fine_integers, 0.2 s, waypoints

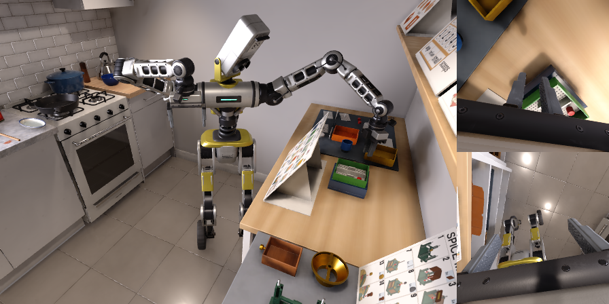R 364 -173 1185, 0 0 -100, 0 -100 0, 110. L 324 614 1002, 0 0 -100, 100 3 0, 24. Base. Camera 1286 -83 1632, -84 6 -53, 7 100 0
36411,-17340,118488,-31397,-9,-5,11000,32403,61382,100183,21860,22518,-4,2367,0,0,0

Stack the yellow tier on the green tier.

36446,-17306,118470,-31405,-9,-13,11000,27467,64869,99883,18006,25810,1,2367,1,-2,1
